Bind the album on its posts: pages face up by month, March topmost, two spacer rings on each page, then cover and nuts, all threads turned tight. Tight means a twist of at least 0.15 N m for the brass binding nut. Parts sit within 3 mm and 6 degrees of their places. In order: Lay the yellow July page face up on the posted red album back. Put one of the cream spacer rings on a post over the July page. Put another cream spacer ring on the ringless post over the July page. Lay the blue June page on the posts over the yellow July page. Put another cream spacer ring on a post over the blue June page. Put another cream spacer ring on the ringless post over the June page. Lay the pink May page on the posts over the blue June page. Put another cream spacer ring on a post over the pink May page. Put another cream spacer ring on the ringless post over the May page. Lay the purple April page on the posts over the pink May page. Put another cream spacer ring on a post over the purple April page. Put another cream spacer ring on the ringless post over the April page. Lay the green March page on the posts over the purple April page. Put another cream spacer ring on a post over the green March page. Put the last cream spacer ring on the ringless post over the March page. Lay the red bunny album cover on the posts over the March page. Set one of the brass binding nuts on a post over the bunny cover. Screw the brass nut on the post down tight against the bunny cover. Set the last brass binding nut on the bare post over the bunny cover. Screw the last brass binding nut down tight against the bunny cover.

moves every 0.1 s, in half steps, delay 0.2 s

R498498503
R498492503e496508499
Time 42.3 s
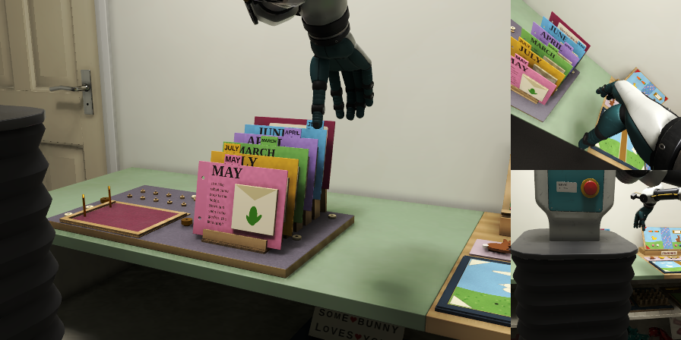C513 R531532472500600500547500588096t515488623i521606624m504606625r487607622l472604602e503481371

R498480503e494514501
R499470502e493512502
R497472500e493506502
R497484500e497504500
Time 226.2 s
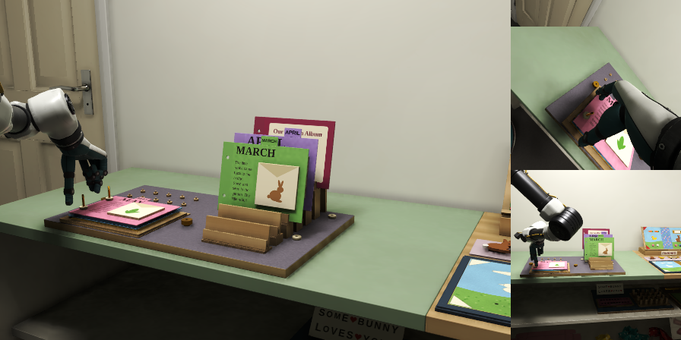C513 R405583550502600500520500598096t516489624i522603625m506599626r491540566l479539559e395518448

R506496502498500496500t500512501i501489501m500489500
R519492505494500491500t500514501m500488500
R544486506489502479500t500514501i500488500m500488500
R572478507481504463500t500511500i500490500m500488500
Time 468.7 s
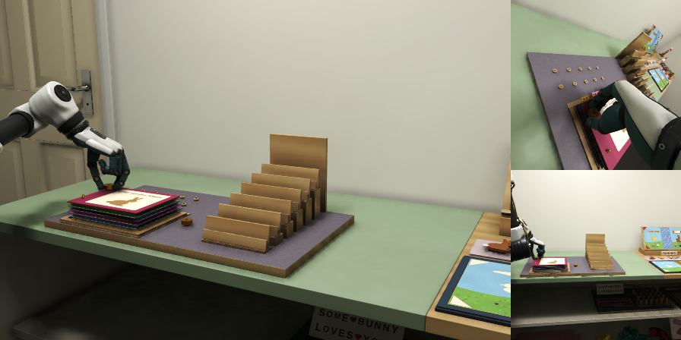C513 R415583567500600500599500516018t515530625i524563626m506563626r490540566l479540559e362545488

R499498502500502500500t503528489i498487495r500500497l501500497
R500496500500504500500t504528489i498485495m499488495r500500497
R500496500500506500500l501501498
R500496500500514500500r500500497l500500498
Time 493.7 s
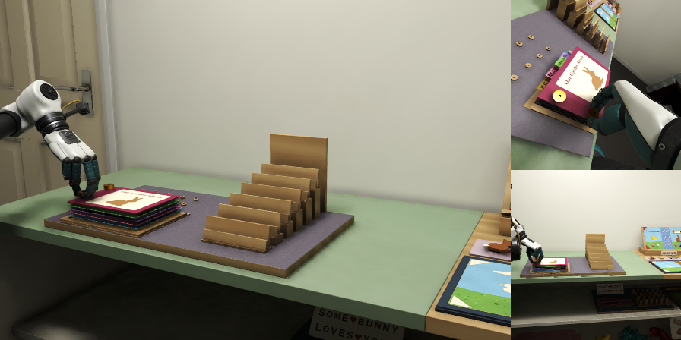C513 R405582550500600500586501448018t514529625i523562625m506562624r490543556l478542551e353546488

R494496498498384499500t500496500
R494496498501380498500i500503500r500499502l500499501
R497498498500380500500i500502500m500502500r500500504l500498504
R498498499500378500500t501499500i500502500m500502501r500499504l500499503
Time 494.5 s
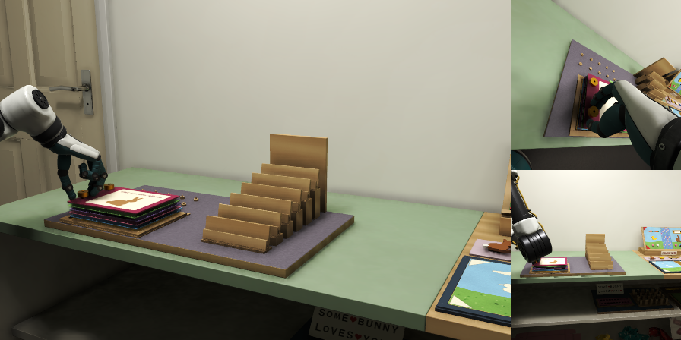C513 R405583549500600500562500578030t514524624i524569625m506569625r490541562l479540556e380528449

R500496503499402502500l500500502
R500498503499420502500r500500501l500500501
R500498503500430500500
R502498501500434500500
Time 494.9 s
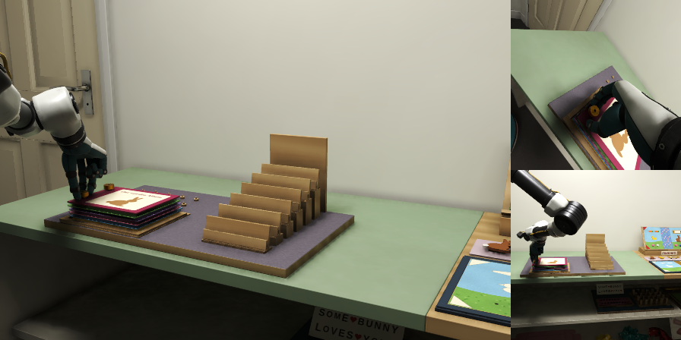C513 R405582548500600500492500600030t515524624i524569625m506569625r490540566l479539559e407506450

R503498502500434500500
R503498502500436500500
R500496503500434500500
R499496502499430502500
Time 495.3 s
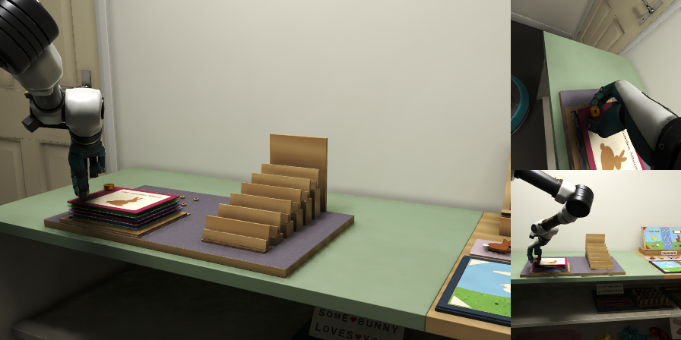C513 R405583548500600500456500590030t515524624i524569625m506569625r490540566l479539559e418495459

R498496503499420502500
R496496502499410502500
R495496504500402500500
R493498502500398500500
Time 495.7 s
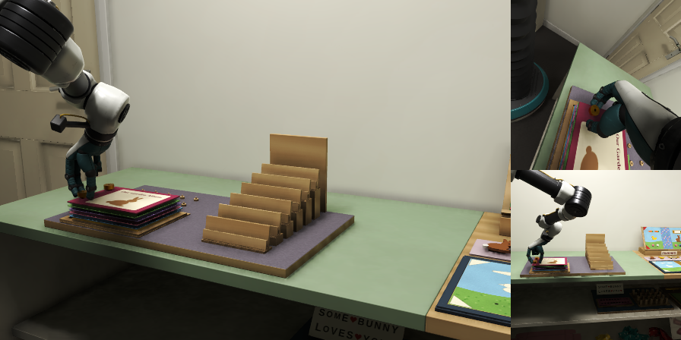C513 R406583549500600500419500559030t515524624i524569625m506569626r490540566l479539559e416505466

R492498504499414502500
R493498502497450500500
hold
hold
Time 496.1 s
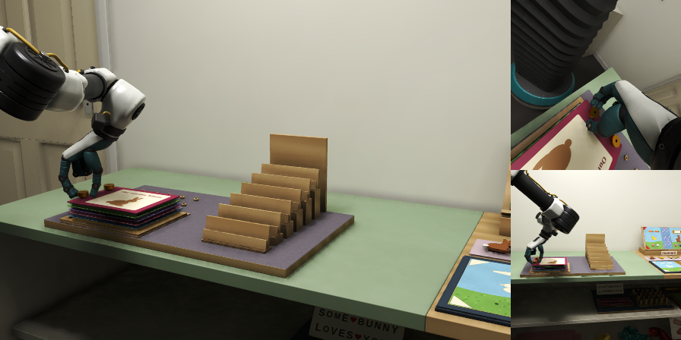C513 R405582549499600501400499503030t515524624i524569625m506569626r490540566l479539559e407521478

hold
R500498500500500500500
hold
R499498502500502500500t500505500i500496500m500495500
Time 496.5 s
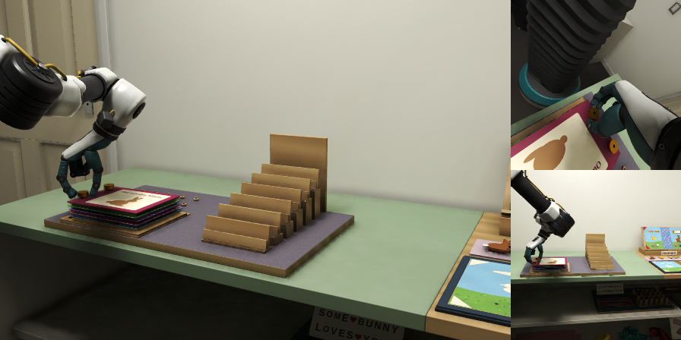C513 R405582549500600500400500499030t515524624i524569625m506569626r490540566l479539559e406521479

R497498500500506500500
R498498499500508500500t500505500i500496500m500494500
R498498499500510500500t500504500i500496500
R497498500500510500500t501506499i500498500m500497499
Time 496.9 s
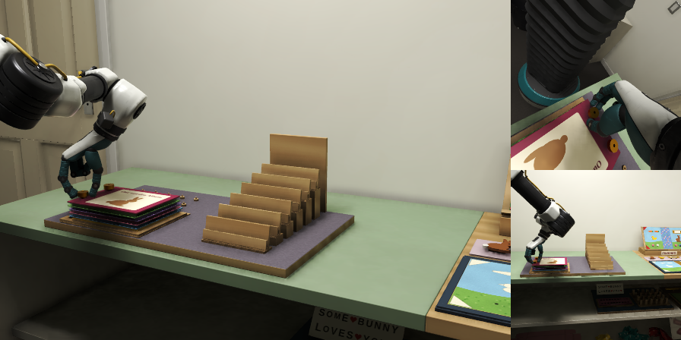C513 R405583549499600500400499501022t515528624i524566625m506565626r490540566l479539559e407520478

R499496502501512498500t502514496i499494499m500493497r500500497l500500498
R499496502500514500500t502520493i499492497m500490495l501500497
R497496500500522500500t502516495i499494498m500491496r500500497
R497496500500538500500m499490496r500500497l501501497
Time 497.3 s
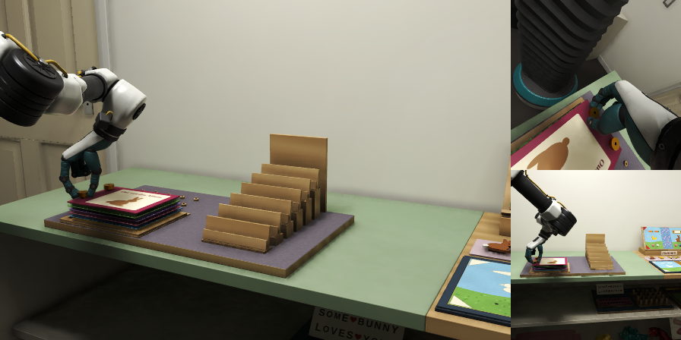C513 R405583549500600500400500509016t515531624i523562625m506563625r490540564l478539558e408518476

R500496497500564497500t500509498i500498500m499493498r500500497
R502496497500584500500t500508498l500500498
R502498497500586500500m500494498r500500497l500500498
R501498498500580500500i499497499l500500498
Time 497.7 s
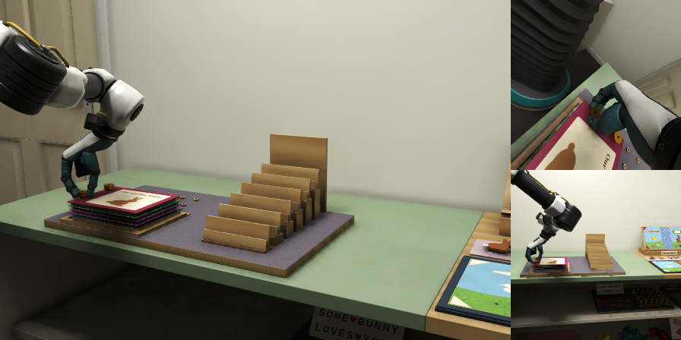C513 R405583549500600500408500538016t515532624i524562625m506564626r490540561l479540555e414508467

R500500500500574497500t500506499r500501497l500501498
R500500500501570498500t500504499i499498499m500494498l500501498
R498498499501568498500t500503499l500501499
R498498499500566500500t500503499r499501500
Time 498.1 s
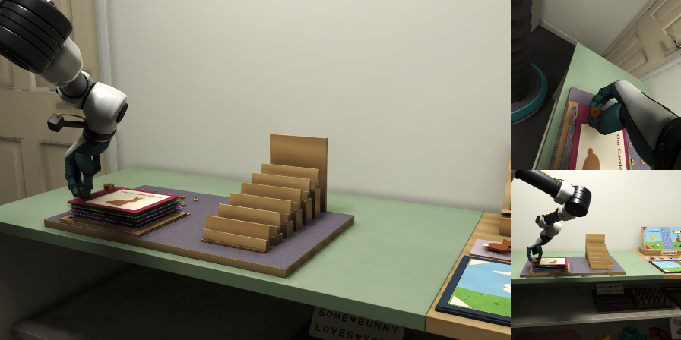C513 R405583549500600499444500583016t515532624i524563625m506564626r490541557l479541552e418496460

R498498499500566500500r499501501l500500501
R498498499501572498500t500504499m500493497
R497498500500582497500i500497499m500492497
R497500500500590497500t500505499r500501499l501500500
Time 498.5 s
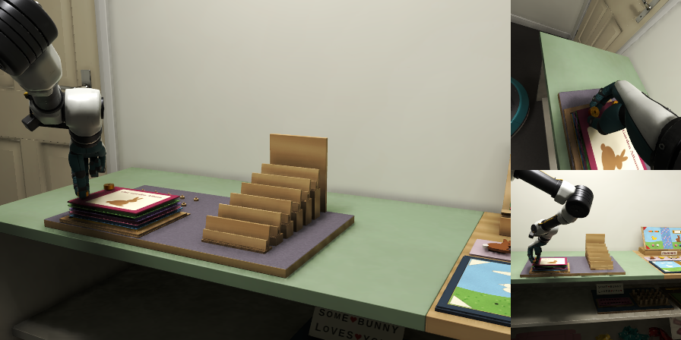C513 R405582549499600500485500599017t515532624i523563625m506565626r490542558l478541553e410502451

R497498500498602499500l501500499
R497498500498610499500
R499498502498618499500m499493497l500501499
R499500502498620499500
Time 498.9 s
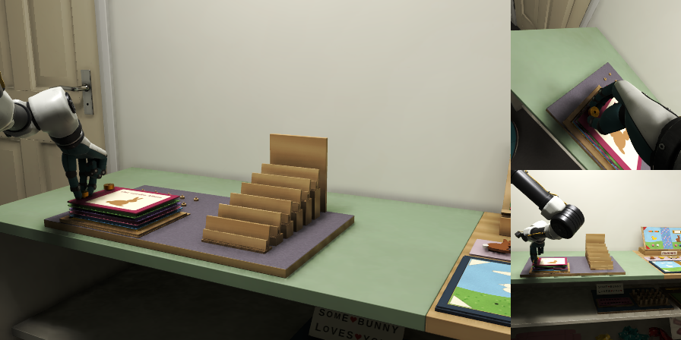C513 R405582549499600500539500592017t515532624i524563625m507564626r490542557l479541552e384525448

R499500502498620499500
R498500503498620499500m500494498
R498498503496620499500l500499501
R498498503497620500500m500496499
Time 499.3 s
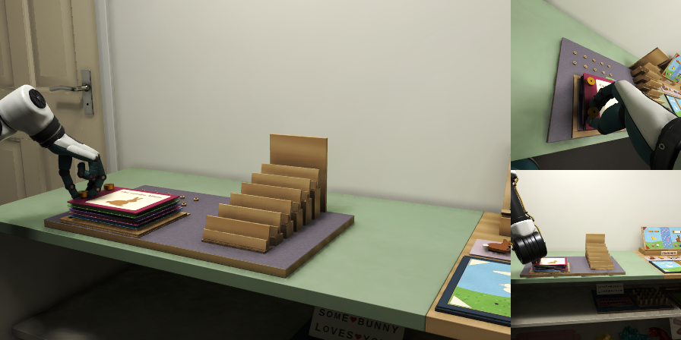C513 R405583549499600502596500529016t515531624i524563625m506562625r490543557l478542552e357543465

R500498503497620500500
R502498501497612500500t501505499i499498500r500500501
R502496501497572500500
R500498500497532500500t502505499i499499500m500497499l501500501
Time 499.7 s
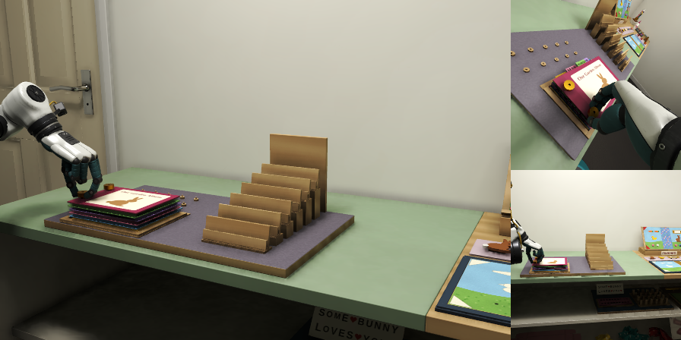C513 R405583549500600501592501462016t514531624i524562625m506562625r490543557l478541552e353547487

R500498500t502504499r500499501
Rt502503499i500501500m500498499r500499502l501500502
Rt502503499
R499498502498490499500t501502500m500499500l500500501
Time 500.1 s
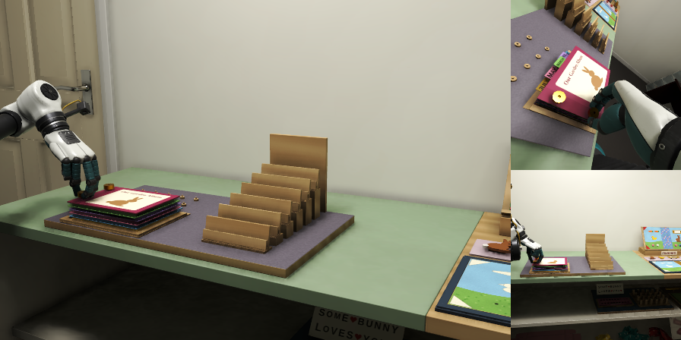C513 R405583549500600500581500442017t514530625i523562625m506562625r490542559l478541553e354546491

R499498502500472500500t500501500i500499500m500501500r500501499l500500499
R497498500500442500500t500498500i500502500m500503500
R494498501500410500500t500496500i500504500m500505500
R494498498500388500500t500494500i500505500m500506500r500499501l500499501
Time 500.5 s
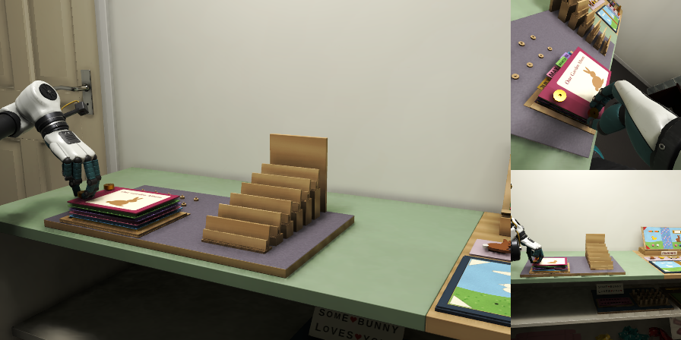C513 R405583550500600500588500452019t514529625i523563625m506563625r490542559l478541554e353547487

R494496498501380498500i500504500r500498503l501499504
R497496498501378498500t501498500r500499504
R497498498501378498500r500499505l501499504
R498498499502378501500r500499503l500500502
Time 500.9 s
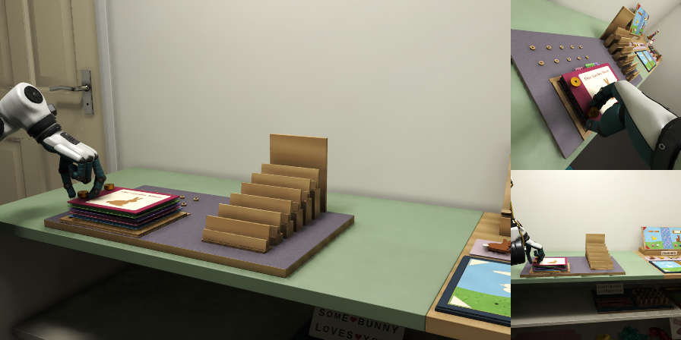C513 R405583549500600500598500521030t514524625i523568625m506569625r490541561l479540556e356543466

R498498499502380501500r500500502l500500502
R498496499500384503500r500500502l500500501
R497498500499388502500
R499496502499396502500
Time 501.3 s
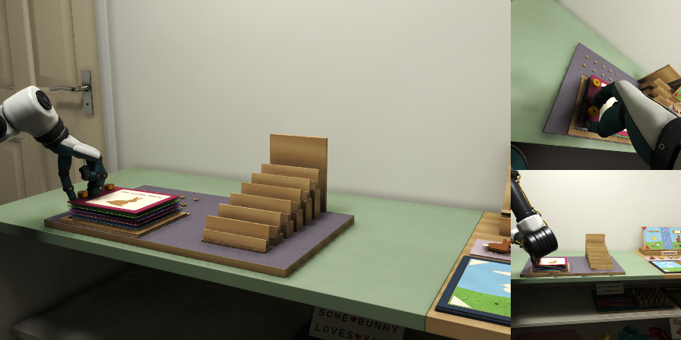C513 R405583549501600500553500585030t515524625i523569625m506570625r490540565l479539559e385525447

R500496503502412501500
R500496503502426501500
R500498503500434500500
R502498501499434502500
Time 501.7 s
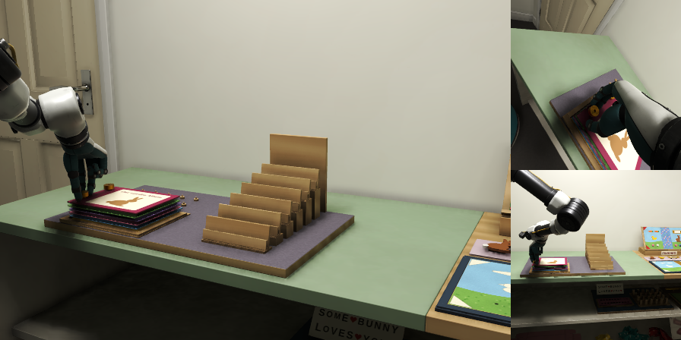C513 R405583548500600500491500600030t515524625i523569625m506570625r490540566l479539559e410503451

R502498501499434502500
R500498503500434500500
R499498502500434500500
R499496502500424500500
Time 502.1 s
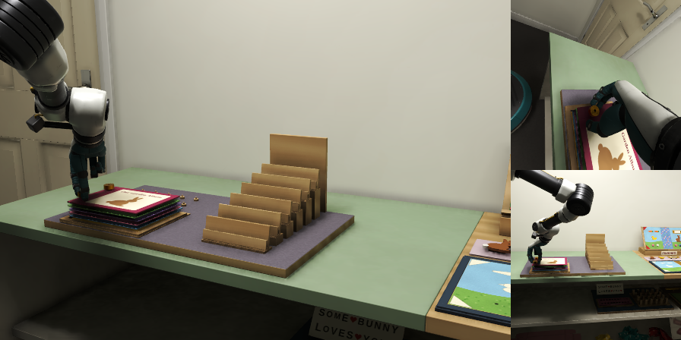C513 R406583548500600500450500586030t515524625i523569625m506570625r490540566l479539559e418495460

R498496503499412502500i500501500
R495496504499404502500
R492496504499400502500
R493498502500404500500
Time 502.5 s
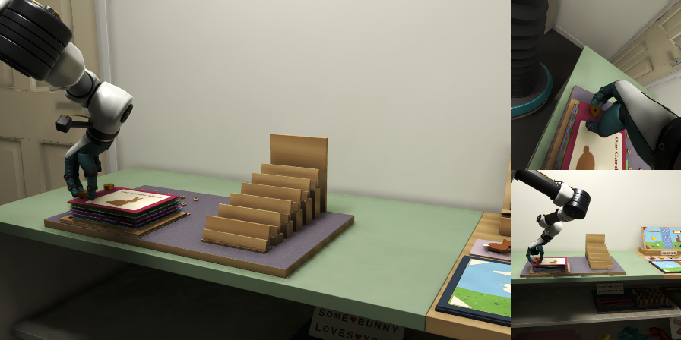C513 R406583549500600500414500550031t515524625i524569625m506570625r490540566l479539559e414508468

R493498502500436500500
R496498502498472499500
R498498499
hold
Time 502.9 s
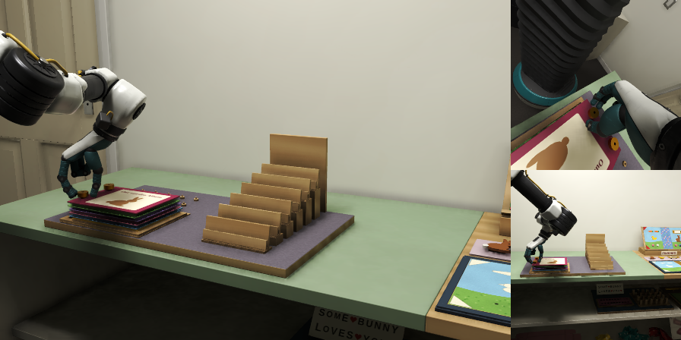C513 R405583549499600501400499500031t515524625i524570625m506570625r490540566l479539559e407521478

hold
hold
R497498500500504500500t500507500i500496500m500495500
R497498500500508500500
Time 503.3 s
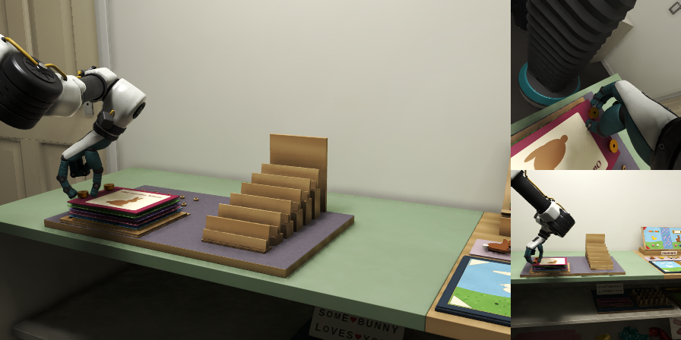C513 R405583549500600500400500499031t515524625i524570625m506570625r490540566l479539559e407521479

R497498500500510500500m500495500
R499498502500510500500t500501499i500496500m500496500
R499498502500510500500t500504499i500499500m500499500
R497496500500512500500t501510497i500498499m500497498r500500498l500500499
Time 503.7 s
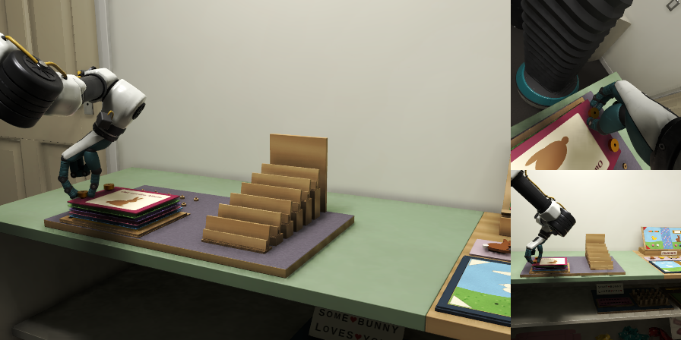C513 R405583549500600500400500504021t515529625i524566625m506564625r490540566l479539559e407520477

R497496500500518500500t501514496i499496498m500495497r500500497l501500497
R497496500500530500500t501510497i500498499m500496498
R498498499500554500500t502513496i499497499m500496498r500500497
R500496497500578500500t502515496i499496499m500494498r500500497l501500498
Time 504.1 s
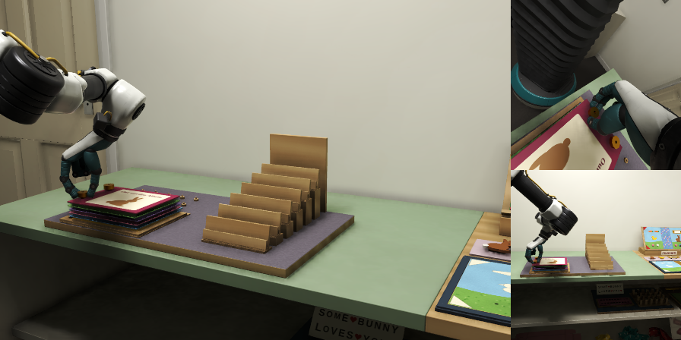C513 R405583549500600500401500514017t515531624i523563624m506563624r490540564l479539558e409517474

R501496496500586500500t502516495i499494499m500493498l500500498
R500496497500582500500t502518494i499492498m500491497r500500497l500500498
R498498499500576500500t503518493i499491497m500489495l500500498
R498498499501572498500t503516495m500490496r500501497l500501498
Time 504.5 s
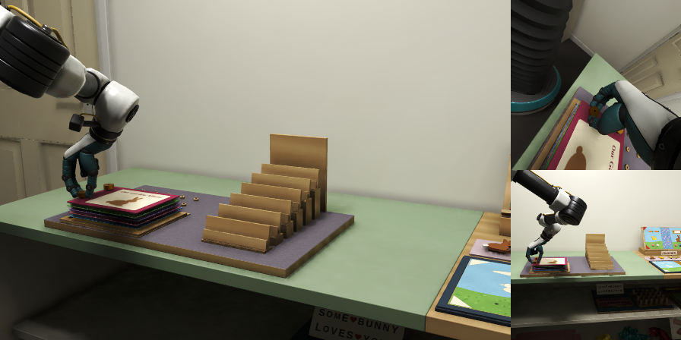C513 R406583549500600500419500559016t514533624i523564625m506564625r490540561l479539555e417501464

R497498500501570498500t503514495i499493498l500501498
R496498499500566500500m499491497r500501498l500501498
R496496499500568500500t502514496r500501498
R496496499501572498500m499492497l500501499
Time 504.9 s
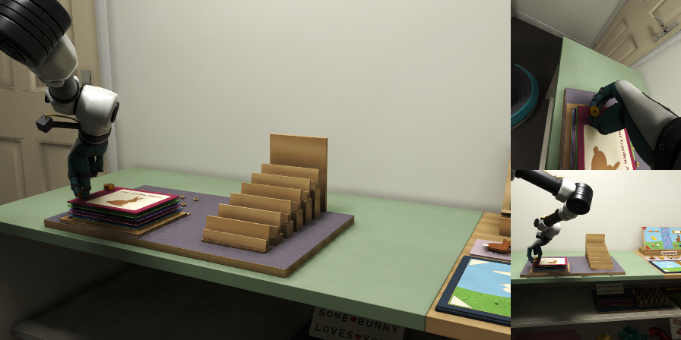C513 R405583549500600500455500589016t515533624i524564625m507564625r490541558l479540553e416497457

R494498501500580497500t502513496r499501499
R496498502500588497500i499493498m500492497r499501499l500501499
R496498502498598499500t502511496i499494498m500493497
R496498502500608500500r500501499
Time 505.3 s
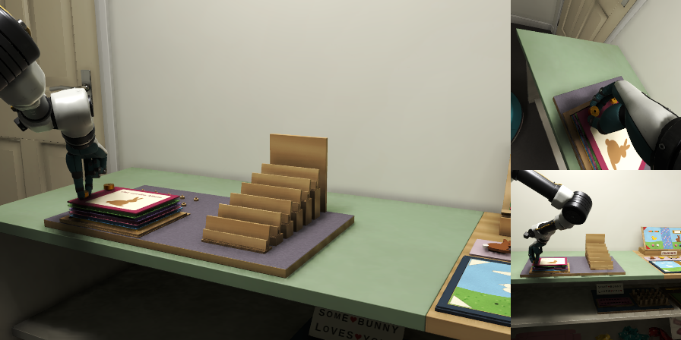C513 R405583549499600500502500600016t515533624i523564625m506564625r490542556l478541551e401511448

R498498503500616500500t501510497
R498498503500618497500t501512496
R498498503497622498500t501514495i499492498m500492497
R496498505497622498500t502515495
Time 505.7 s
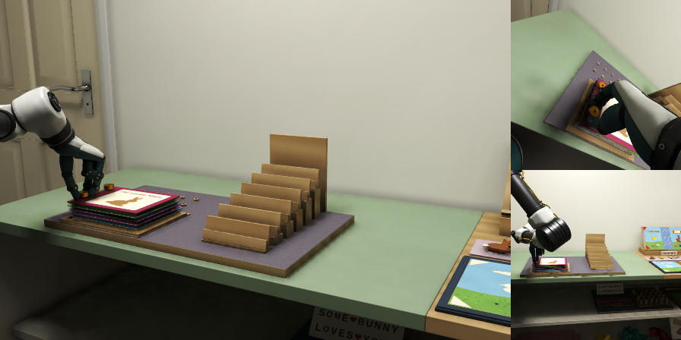C513 R405583549499600501566500575016t515533624i523564625m506564625r490543556l478542551e370535453

R498498506497620500500t502516495m500492497
R499498504497622500500
R502496504497622500500
R503496502498618499500t502515495i499493498
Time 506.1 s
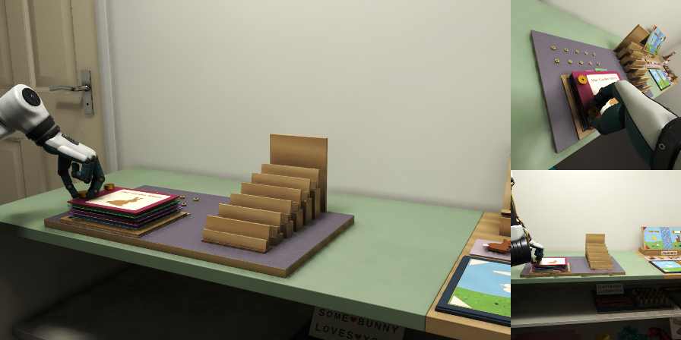C513 R404583549499600501600501506016t515533624i524564625m506563625r490543556l478542551e352545475

R504496501498584499500t502514495i499494498m500494498
R503496500498542499500
R501496498497512500500t502515496i499496499
hold
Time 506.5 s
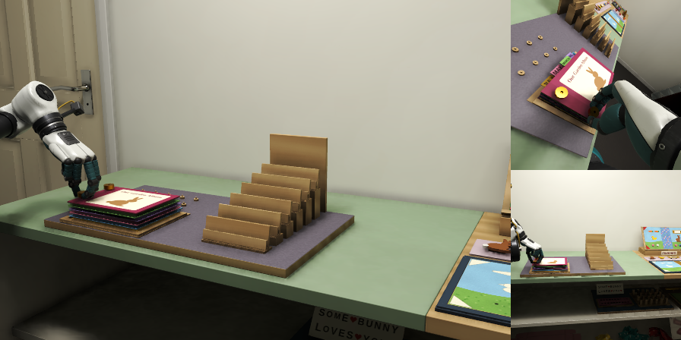C513 R405583550500600501583500444016t515531624i523562624m506562624r490543556l478542551e354546490

Rt503516495i499496499
R500496500498494499500t502510497i500497499m500497499
R500496500498478499500t500502500i500499500m500499500
R500496500500452500500t500498500i500502500m500502500
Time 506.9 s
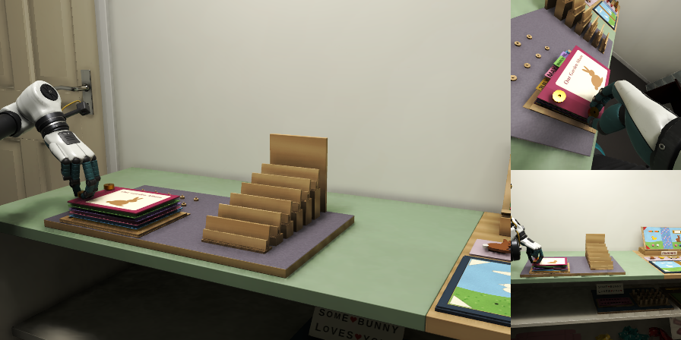C513 R405583550500600500581500442016t515531624i523563624m506562625r490543556l478542551e354546491

R497498500500418500500t500496500i500504500m500504500
R494498498500392500500t500496500i500504500m500505500
R492498497500382500500t500497500i500502500
R495496496500380500500t500497500r500499502l500499501
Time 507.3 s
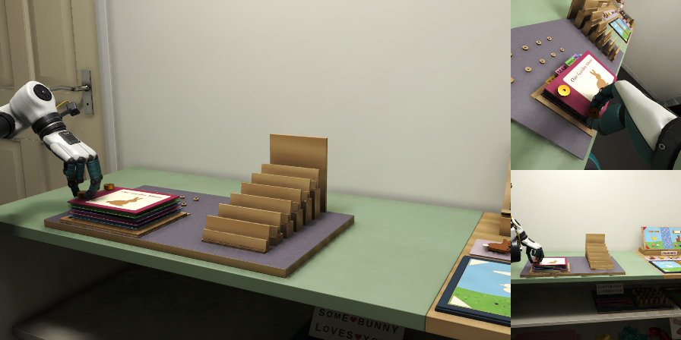C513 R405583550500600500597500476022t515528624i523565624m506565625r490543556l478542551e352546478

R498496499501378498500i500501500m500502500r500498506l501498505
R498496499501378498500i500502501r500499505l500498504
R498498499500380500500r500499503
R498498499500382500500r500500502l501499504
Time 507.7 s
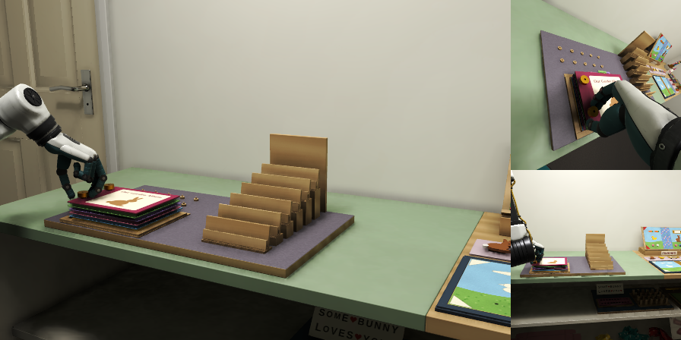C513 R405583549500600500585500552028t515525624i523567625m506568625r490541559l478540553e366537456

R499498502500384503500r500500502
R499498502500390503500r500500502l501500504
R500498503499406502500r500500502l500500502
R502498501500422500500r500500502
